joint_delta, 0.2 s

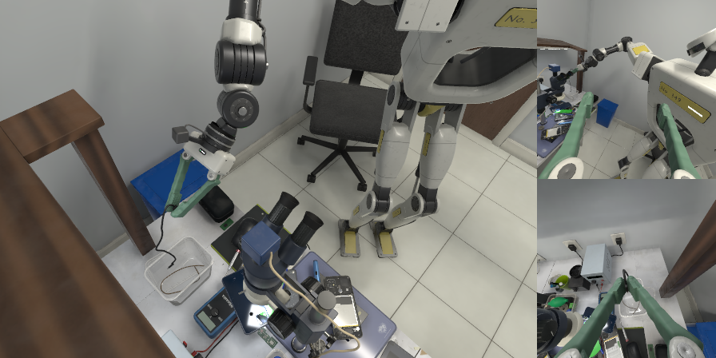R joints 29 109 -38 106 -25 -29 -42, 487 -802 341, 56 -50 -66, -67 -74 0, 4. L joints 93 35 -41 104 -64 53 -105, 416 48 634, -50 -85 -16, -87 48 12, 124. Torso joints 515. Camera 857 -642 960, -59 5 -81, 0 100 5

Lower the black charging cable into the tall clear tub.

R475447498474521482469497 L500500499499500501499500
